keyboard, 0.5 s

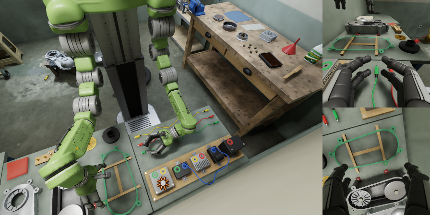R -236 670 63, 7 100 -5, 17 -6 -98, 126, tips 18 -74 147, 18 74 147, -18 74 147, -18 -74 147. L -49 769 252, -84 40 -36, -39 0 92, 23, tips 18 19 147, 18 -19 147, -18 -20 147, -18 20 147. Base. Camera 830, 2 83 56, 100 -3 0

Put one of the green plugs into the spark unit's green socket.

L> a5 f30 s1 x3 index 0 1 0 ring 0 1 0
